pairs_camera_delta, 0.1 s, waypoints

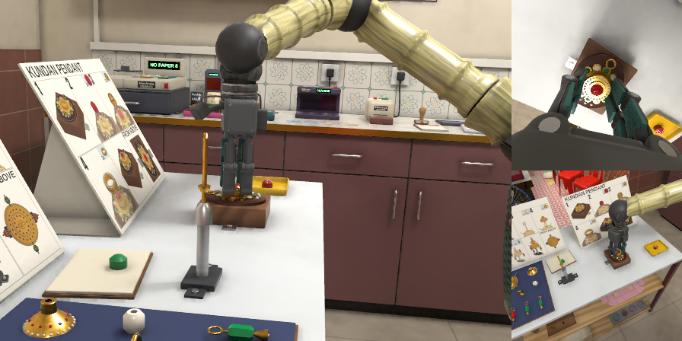R -35 18 991, -5 98 21, -14 -21 97, 44. Camera 1152, 4 -98 -21

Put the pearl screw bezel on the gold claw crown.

position x=+0 y=-1 z=+1 rotation rx=-1.2 ry=+24.8 rz=+5.4 grip=-8
